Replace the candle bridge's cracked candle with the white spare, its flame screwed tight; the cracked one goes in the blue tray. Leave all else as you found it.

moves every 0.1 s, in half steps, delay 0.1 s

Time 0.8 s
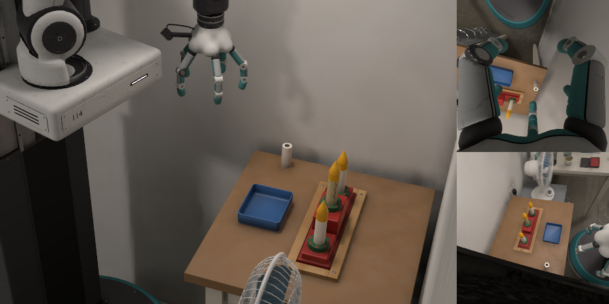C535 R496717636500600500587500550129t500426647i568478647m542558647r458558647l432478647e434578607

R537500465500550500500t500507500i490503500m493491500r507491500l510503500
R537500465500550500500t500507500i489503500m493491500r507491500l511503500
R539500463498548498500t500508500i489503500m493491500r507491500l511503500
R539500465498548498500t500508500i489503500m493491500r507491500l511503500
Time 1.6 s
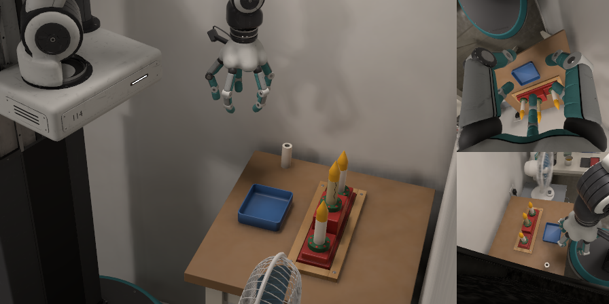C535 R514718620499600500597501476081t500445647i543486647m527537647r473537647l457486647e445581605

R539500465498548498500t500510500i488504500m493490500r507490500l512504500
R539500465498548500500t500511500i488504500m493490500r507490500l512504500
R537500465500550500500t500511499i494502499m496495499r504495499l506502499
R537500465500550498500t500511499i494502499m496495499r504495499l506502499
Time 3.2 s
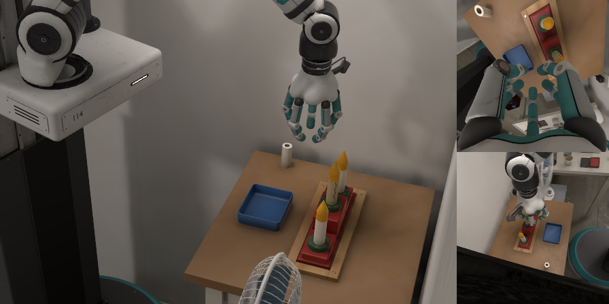C535 R550719590499600500480500402037t500473647i525492646m515521646r485521646l475492646e469593595

R537498467498548498500
R535498467498546500500
R532500469500542500500
R526500474500536498500
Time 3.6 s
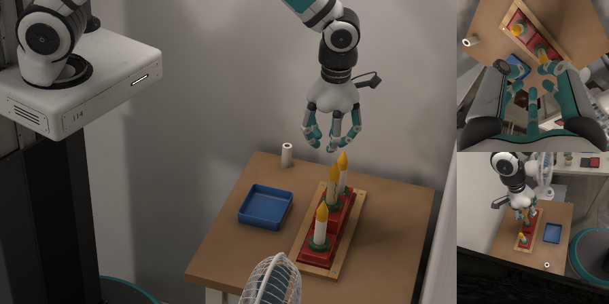C535 R559720582499600500446500416038t500473647i525492646m516522646r484522646l475492646e475598592

R519498482500526498500
R511498489500516500500
R504496494500508500500
hold
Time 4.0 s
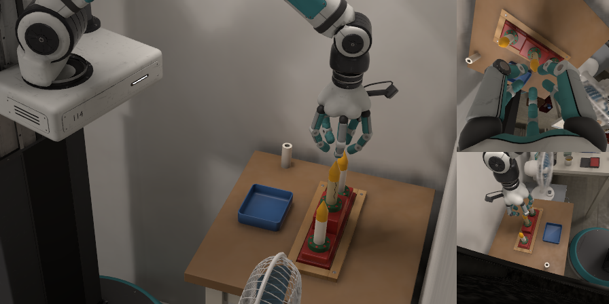C535 R563720579500600500432500427038t500473647i525492646m516522646r484522646l475492646e478602590

R498498500
R498498500
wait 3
R494496498
hold
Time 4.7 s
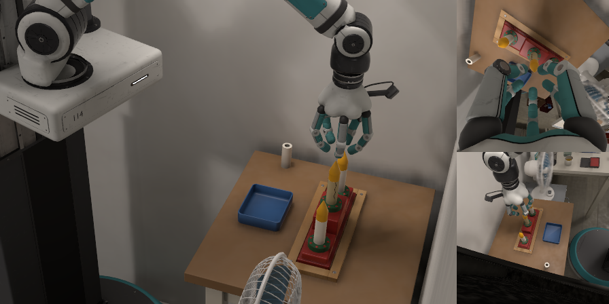C535 R563720578500600500432500427038t500473647i525492646m516522646r484522646l475492646e478602590

hold
R496500500
R494512496
R491528493500502498500
R494542495
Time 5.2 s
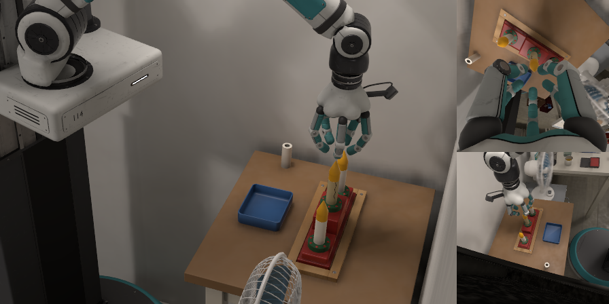C535 R562721578500600500432500427038t500473647i525492646m516522646r484522646l475492646e478602590

R496548498500500500500
R498544498
R498538498t500503500i499500500m499499500r501499500l501500500
R498528500t500506500i495501500m497496500r503496500l505501500
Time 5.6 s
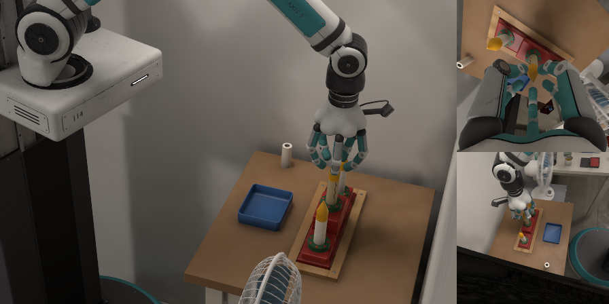C535 R562731577500600500431500427038t500473647i525492646m516522646r484522646l475492646e482606589

R496520500t500509500i492502500m495493500r505493500l508502500
Rt500506500i490503500m494491500r506491500l510503500
R496502500t500506500i495502500m497496500r503496500l505502500
Rt500501500i499500500m497496500r503496500l505502500
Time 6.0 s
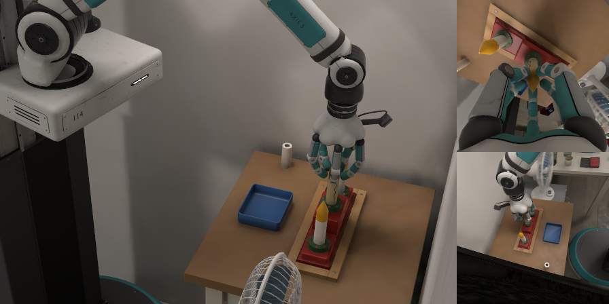C535 R562736577500600500431500427024t500480647i519494647m512516647r488516647l481494647e484608589

Rt500504498i495501497m498497498r502497498l503501498
Rt500507496i490503495m495492495r505493495l508502495
Rt500511494i486504492m492489492r507490493l511504493
R498498498500492500500t500507496i490503495m495493495r504494496l507502496
R498498500500456500500
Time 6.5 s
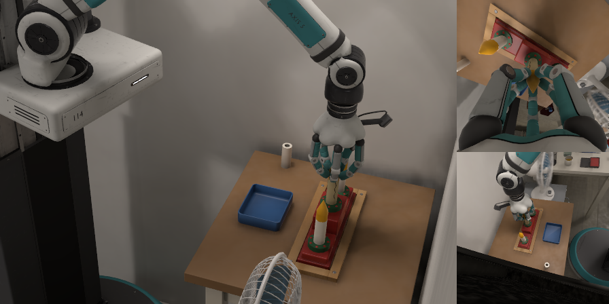C535 R562736578500600500431500427019t500481647i518494647m510514647r490513646l484495646e484608589

R500498500500418500500i491502496
R498498500500402500500r505495496
R498498500500400500500t500507496i490502495m496491495r506493495l509503495
R498498500500398500500t500508496i489502494m495490494r507492495l510503495
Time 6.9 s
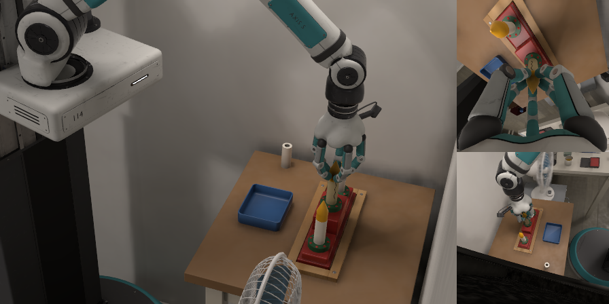C535 R562736577500600500476500403019t500482646i518495646m510515646r490514646l483495646e484609589

R498498500500398500500t500509496i488502494m494489494r508491494l511503494
R498498500500398500500
R498498500500398500500
R498498500502398500500m495489494
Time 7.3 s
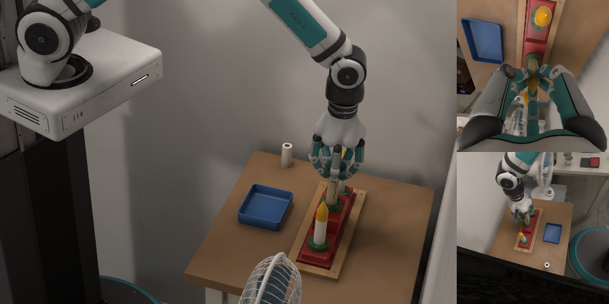C535 R562736577500600500552500414019t500482646i517495646m510515646r490514646l484495646e484609589

R496498500502398500500
R496498500500398500500
R496498500500398500500
R496498500500398500500
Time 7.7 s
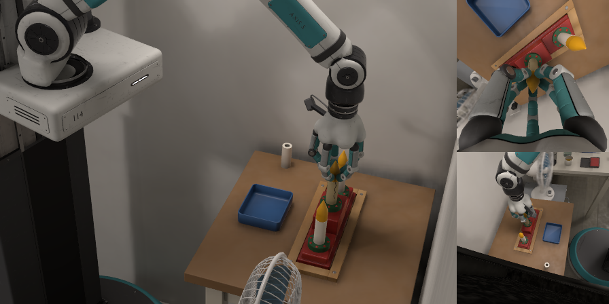C535 R562736577500600500597500476019t500482647i518495646m510514646r490514646l484495646e484609589

R498498500500400500500
R498498500500400500500
R496498500500398500500
R496498500500398500500
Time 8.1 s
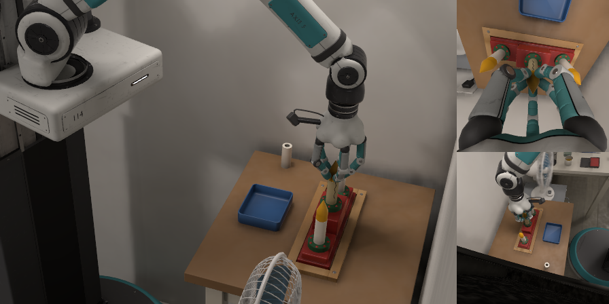C535 R562736577500600500586500551019t500482647i518495646m510514646r490514646l484495646e484609589

R496498500500398500500
R496498498500398500500
R496498498500398500500
R496498498500398500500
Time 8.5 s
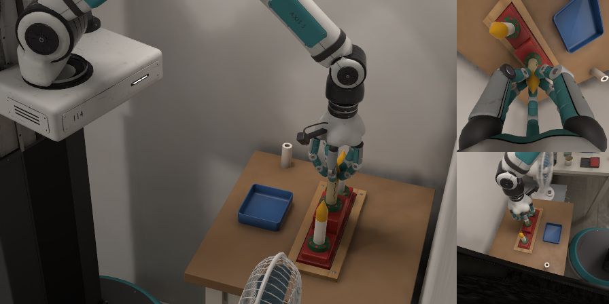C535 R562736578500600500525500597019t500482647i518495646m510514646r490514646l484495646e484609589

R496498498500398500500
R496498498500398500500
R498498498500398500500
R498498498500398500500
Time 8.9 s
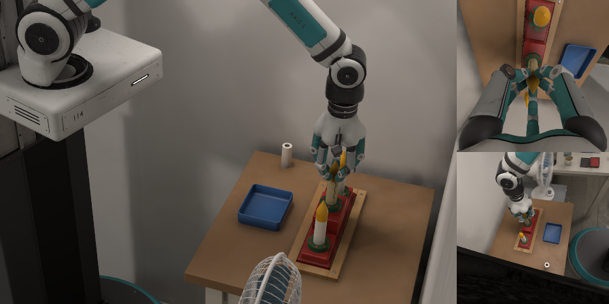C535 R562736578500600500450500586019t500482647i517495646m510514646r490514646l484495646e484608589

R498498498500406500500t500507497i491502496m496491495r506494496l508502496
R498496498500440500500t500502499i497501499m499497499r502498499l503501499
R498496498500482500500t500499500i501500500m500501500r499500500l499500500
R498496498500538498500
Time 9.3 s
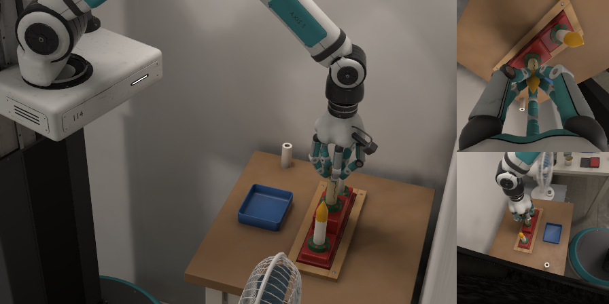C535 R562736578500600500408500539020t500482647i518495647m510515646r490514646l483495646e484609589

R498496498500582498500t500499500m501500500r500501500
R498498500500600500500t500499500i501500500m501500500l500499500
R498498500500604500500t500497499i503499499m502502499r499502499l498498499
R498498500500604500500t500497500i503499500m502503499r498502499l497498499
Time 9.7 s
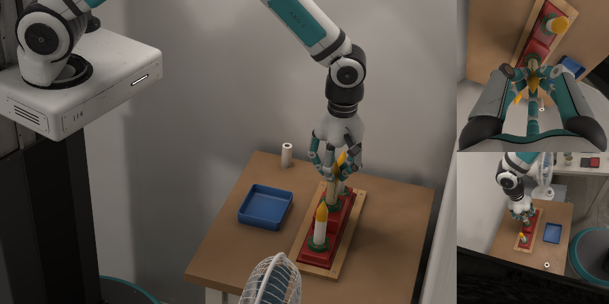C535 R562736577500600500437500578023t500480647i519494647m512516647r489516647l481495646e484608589

R498496500500604500500
R496498500500604500500l498500500
R496498500500602498500t500499500m501501501r499501501l499500501
R498498498500602498500l499500501
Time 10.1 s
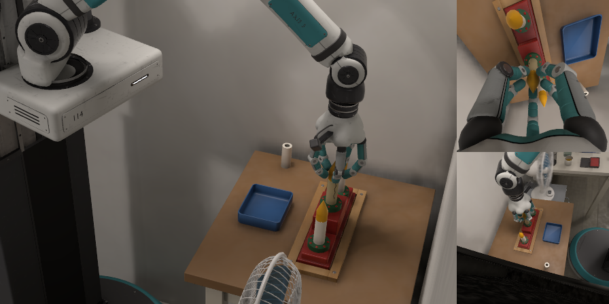C535 R562736578500600500512500599029t500477647i522493646m513518646r487518646l479493645e484608589

R498498498500604500500i501499500
R498498500500604500500
R496498500500604500500
R496498500500602500500
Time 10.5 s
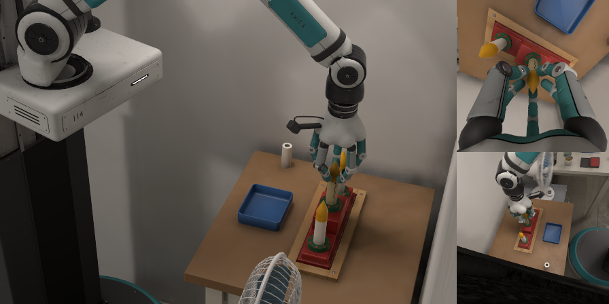C535 R562736577500600500579500561031t500477647i522493646m514519647r487519647l478493646e484608589

R498496500500602500500
R498496500500604500500
R496498498500604498500
R496498498500604498500
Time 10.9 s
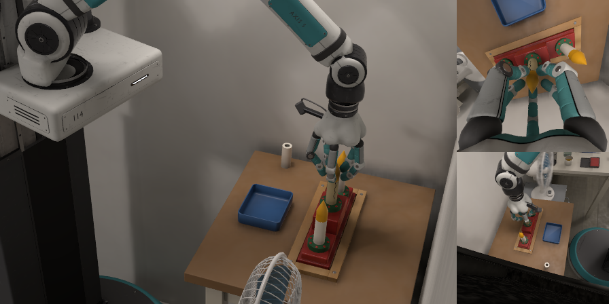C535 R562736578500600500599500486031t500477647i523493646m514519647r487519647l478493646e484608589

R498498500502604500500
R498498500502602500500
R498498498500602500500
R498498498500604500500
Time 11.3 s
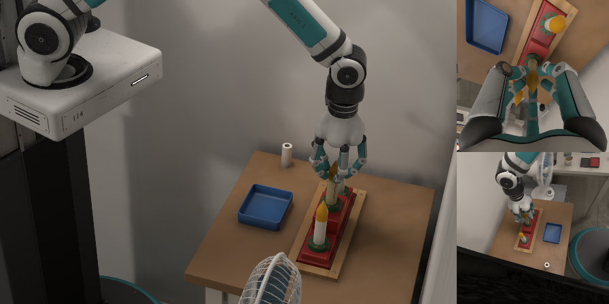C535 R562736578500600500560500420031t500477647i523493646m514519647r487519647l478493646e484608589

R496498500500604500500
R496498500500604500500
R498496500500602500500
R498498500500602500500
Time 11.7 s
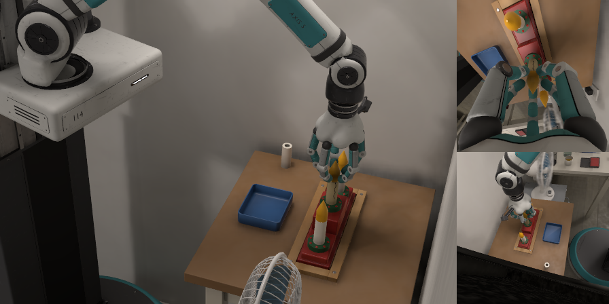C535 R562736578500600500484500401031t500477647i523493646m514519647r487519647l478493646e484608589

R496498500498604500500
R496498500498604500500t500501500m499499500r500499500
R498496500500604498500t500504500i496501500m497496500r503496500l504501500
R498498498500602498500t500505500
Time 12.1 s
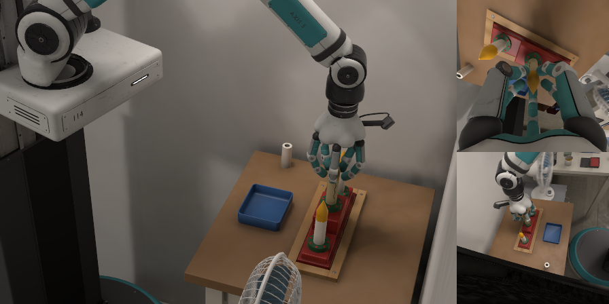C535 R562736578500600500418500442030t500477647i523493646m514519647r487518647l478493646e484608589

R496498498500576500500t500505500i496502500m497496500r503496500l505501500
R498498500500534500500t500505500i495502500m497495500r503496500l505501500
Rt500501500m497496500r500499500l505502500
Rt500502500i499500500m498498499r501498499l501500500
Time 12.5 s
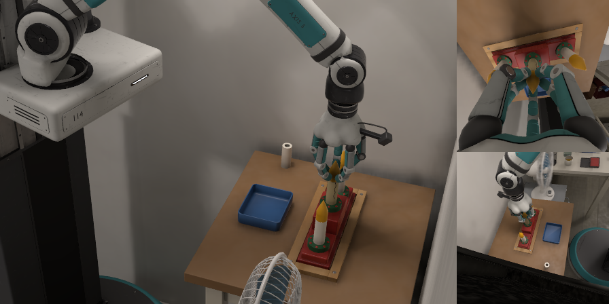C535 R562736578500600500400500493021t500482647i518494647m511515648r489516648l482494647e484608589

Rt500505498i495501497m495494496r504493496l505502497
R496500500500472500500t500508495i491503494m493490493r507489493l510503494
R496500500500430500500t500510495i488504493m491488492r509487492l513504493
R498498500500406500500l512504493
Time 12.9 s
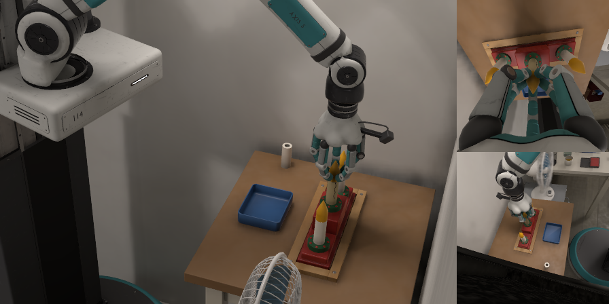C535 R562736577500600500403500477019t500482647i517495646m510514647r489514647l483494647e484608589

R498498500500400500500t500509495r509489493
R498498500500400500500
R498498500500400500500i489503494m493488493l511505494
R498498500502398500500
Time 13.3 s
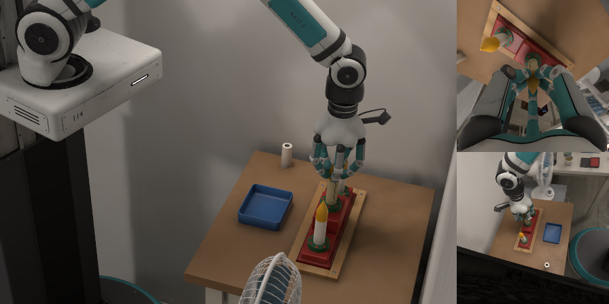C535 R562736578500600500446499416019t500483646i517495646m510515647r490514647l484494646e484609589

R498498500502398500500
R498498500500398500500
R498498500500398500500
R498498500500400500500
